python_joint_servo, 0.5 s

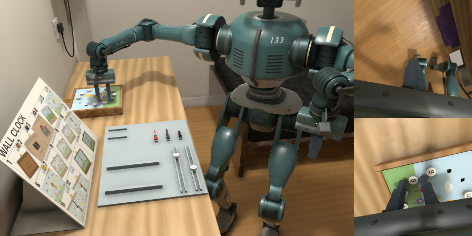R joints 106 103 -107 98 -94 90 -41, 302 -579 66, 0 -1 -100, 60 -80 1, 31. L joints 96 59 -86 111 97 -97 -132, 421 260 148, -1 0 -100, -8 -100 0, 0. Torso joints 321. Base. Camera 1197 288 690, -74 -43 -52, -48 87 -3
right.servo_j([1.855, 1.792, -1.862, 1.710, -1.641, 1.563, -0.715])
right.gripper.move(0.031)
left.servo_j([1.678, 1.029, -1.508, 1.936, 1.687, -1.698, -2.305])
left.gripper.move(0.000)
torso.move(0.321)
base.move(0.000, 0.000, 0.000)

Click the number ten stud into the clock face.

right.servo_j([1.832, 1.651, -1.766, 1.936, -1.573, 1.641, -0.355])
